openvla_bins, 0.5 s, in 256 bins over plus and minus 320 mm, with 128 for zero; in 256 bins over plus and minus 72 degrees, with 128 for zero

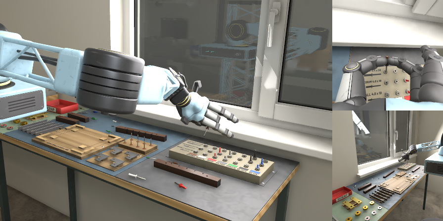R 161 52 1291, 56 49 66, 74 5 -67, 0, tips 0 -14 158, 30 94 177, 0 8 160, -30 95 176. Camera 509, 2 -96 -27

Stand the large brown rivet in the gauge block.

124 130 131 136 98 115 0 128 128 128 128 128 128 128 128 128 128 128 128
